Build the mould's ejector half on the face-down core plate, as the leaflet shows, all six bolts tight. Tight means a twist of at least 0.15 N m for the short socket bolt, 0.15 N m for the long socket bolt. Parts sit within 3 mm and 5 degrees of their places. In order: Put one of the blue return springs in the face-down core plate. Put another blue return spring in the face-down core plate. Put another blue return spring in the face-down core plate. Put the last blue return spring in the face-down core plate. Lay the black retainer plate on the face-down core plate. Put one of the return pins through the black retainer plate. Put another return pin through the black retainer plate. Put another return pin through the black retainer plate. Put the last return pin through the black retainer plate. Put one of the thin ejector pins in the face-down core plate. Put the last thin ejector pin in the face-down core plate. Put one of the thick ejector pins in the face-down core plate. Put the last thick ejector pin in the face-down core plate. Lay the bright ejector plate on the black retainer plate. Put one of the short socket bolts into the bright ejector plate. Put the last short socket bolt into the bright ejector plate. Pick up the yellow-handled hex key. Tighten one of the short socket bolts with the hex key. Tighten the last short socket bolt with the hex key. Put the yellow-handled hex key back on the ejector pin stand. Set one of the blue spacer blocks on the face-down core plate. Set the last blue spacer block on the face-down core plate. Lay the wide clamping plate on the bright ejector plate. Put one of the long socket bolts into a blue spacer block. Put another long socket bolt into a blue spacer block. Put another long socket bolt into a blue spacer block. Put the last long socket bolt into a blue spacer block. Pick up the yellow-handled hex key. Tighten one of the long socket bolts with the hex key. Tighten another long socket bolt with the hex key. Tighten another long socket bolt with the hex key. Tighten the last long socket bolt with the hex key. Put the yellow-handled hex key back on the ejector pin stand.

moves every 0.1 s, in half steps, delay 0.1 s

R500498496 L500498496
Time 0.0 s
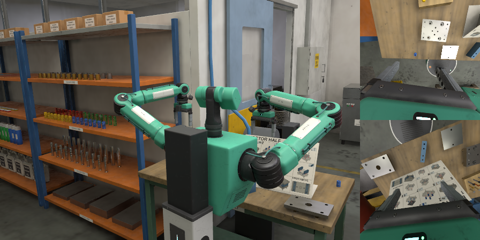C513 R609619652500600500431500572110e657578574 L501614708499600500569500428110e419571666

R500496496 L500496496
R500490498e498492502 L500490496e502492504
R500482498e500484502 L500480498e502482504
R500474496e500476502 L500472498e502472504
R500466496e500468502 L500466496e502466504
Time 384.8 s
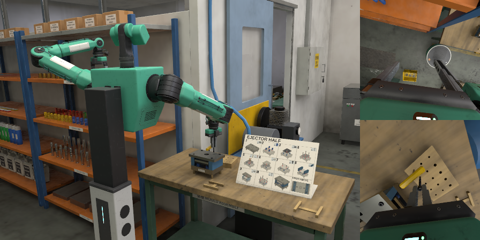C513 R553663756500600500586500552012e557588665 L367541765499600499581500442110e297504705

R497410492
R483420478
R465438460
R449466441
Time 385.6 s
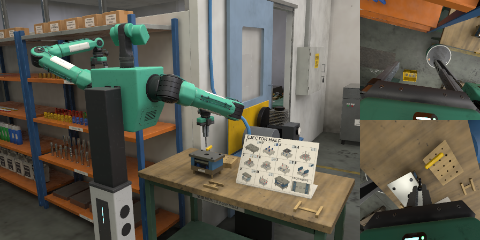C513 R535643737500600500586499552012e569584650 L367541765499600499581500442110e297504705

R433494427498500500500
R440496434
R449496441
R456502453
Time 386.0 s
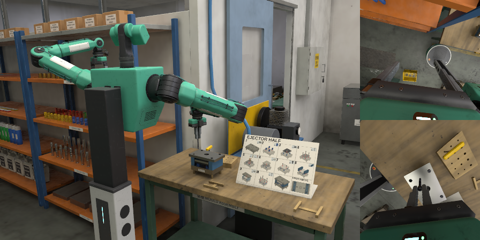C513 R523642725501600500586499552012e571585645 L366541765499600499581500442110e297504705

R468510463
R481516478
R493516489
R497512494
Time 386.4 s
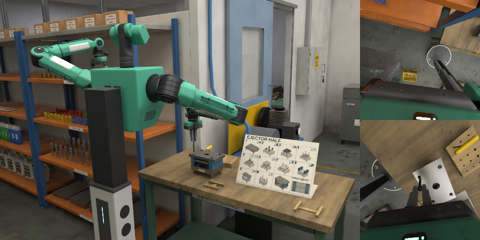C513 R517645719500600499586500552012e571588643 L367541765499600499581500442110e297504705

R500506496
hold
hold
hold
hold
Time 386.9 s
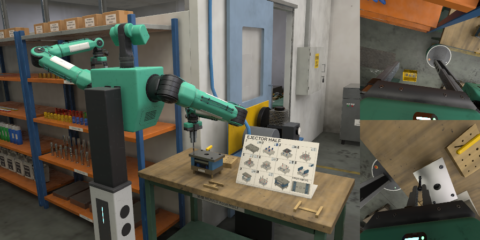C513 R517646718500600499586500552012e570589642 L367541765499600499581500442110e297504705

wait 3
R500502498
R500506498502500502500
R500510498
R502510498
R500510498
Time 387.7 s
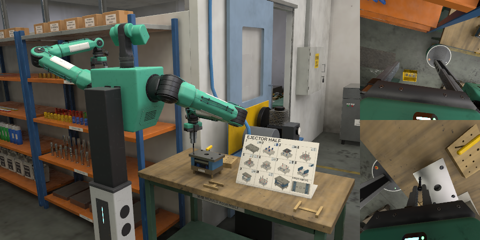C513 R517648718500600500586500552012e570589642 L367541765499600499581500442110e297504705

R500510498
R500510496
R500510496
R502508496
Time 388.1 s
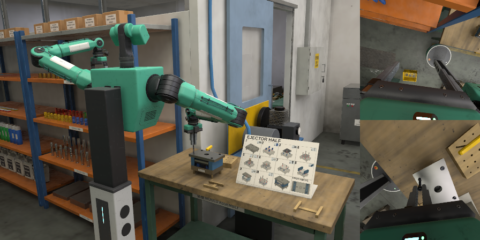C513 R517651719500600500586500552012e570591642 L367541765499600499581500442110e297504705

R502508498
R500510498
R500510498
R502510498
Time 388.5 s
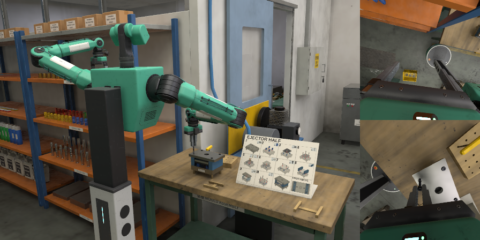C513 R517653719500600500586500552012e569591641 L367541765499600499581500442110e297504705

R502510498
R500510496
R500508496
R500508496
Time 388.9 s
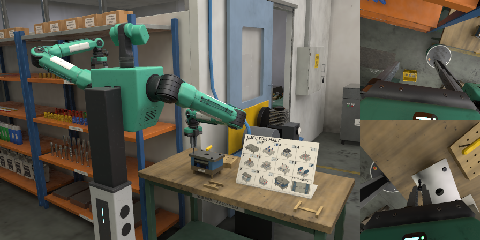C513 R517655719500600500586500552012e569592641 L367541765499600499581500442110e297504705

R500510498
R500510498
R500510496
R500510496
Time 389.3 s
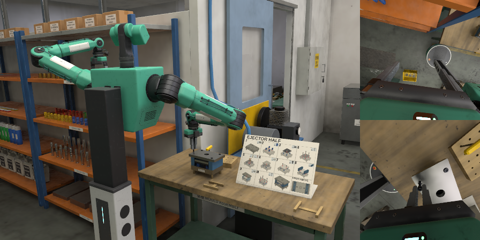C513 R517657719500600500586500552012e568593641 L367541765499600499581500442110e297504705

R502510498
R502510498
R500510498
R500508498
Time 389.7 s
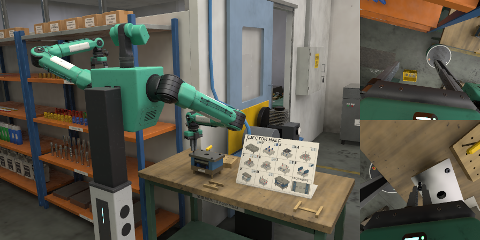C513 R517660718500600500586500552012e568594641 L367541765499600499581500442110e297504705

R500508498
R500510498
R500510496
R500510496
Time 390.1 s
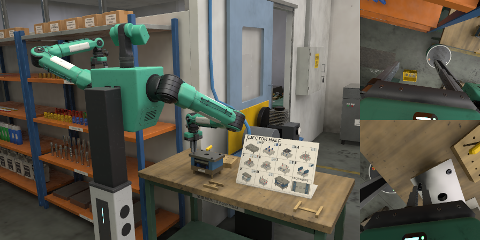C513 R517663719500600500586500552012e567596641 L367541765499600499581500442110e297504705

R502510498
R502508498
hold
hold
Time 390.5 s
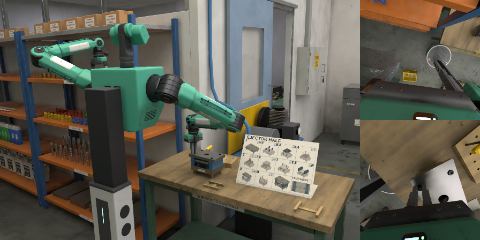C513 R517665719500600500586500552012e567596641 L367541765499600499581500442110e297504705

hold
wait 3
R502502498
hold
R500500496500500500510
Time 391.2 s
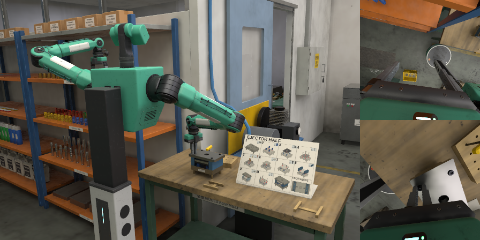C513 R517665719500600500586500552012e567596641 L367541765499600499581500442110e297504705

R500498496500500500509
hold
hold
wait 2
R500486498
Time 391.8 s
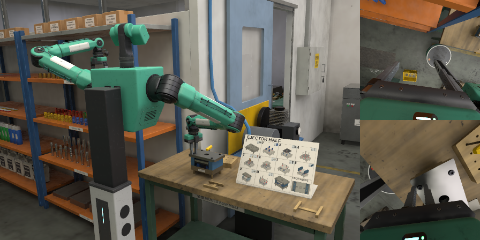C513 R517665718500600500586500552021e567596641 L367541765499600499581500442110e297504705

R502470500
R509458509500508500500
R516460520500518500506
R524474535500528500500
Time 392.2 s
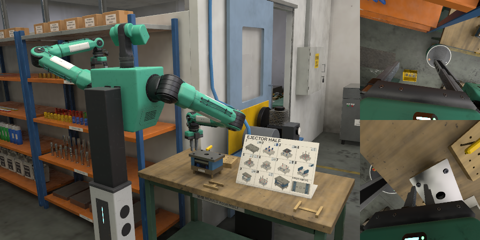C513 R518659720500600500588500548021e568594641 L367541765499600499581500442110e297504705

R531494545500534500500
R534502548500536500500
R534504548500536500500
R534502548500536500500
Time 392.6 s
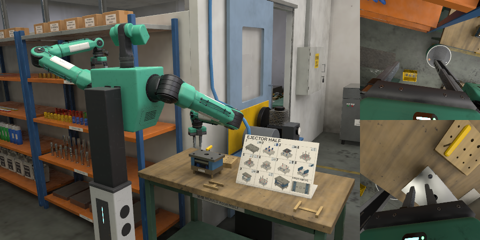C513 R525658730500600500597501524027e566594646 L367541765499600499581500442110e297504705

R534502546502536500500
R534502548502536498500
R534502548500536498500
R534502548500536500500
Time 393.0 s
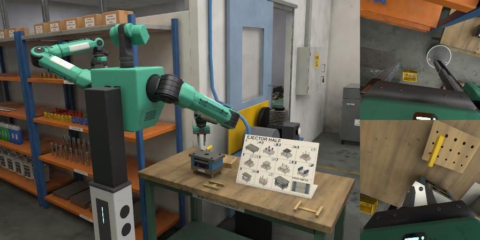C513 R532659742500600499600500497027e562594653 L367541765499600500581500442110e297504705

R534502548502534500500
R532502547502534500500
R534502546502536500500
R531506545502534498500
